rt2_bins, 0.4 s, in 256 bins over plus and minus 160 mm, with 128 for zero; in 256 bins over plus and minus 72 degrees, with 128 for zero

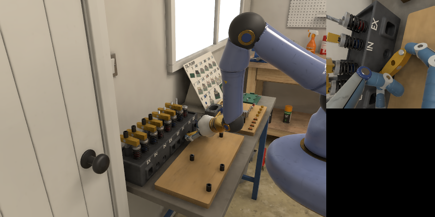R 546 -64 71, 77 -42 -49, -42 24 -87, 75, tips 0 28 100, 50 27 146, -45 25 147. Base. Camera 141 823 594, 49 -77 -40, -85 -52 -3

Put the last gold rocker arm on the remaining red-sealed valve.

0 124 126 133 138 145 117 147 128 128 128 128 128 128 128 128 128 128 128 128
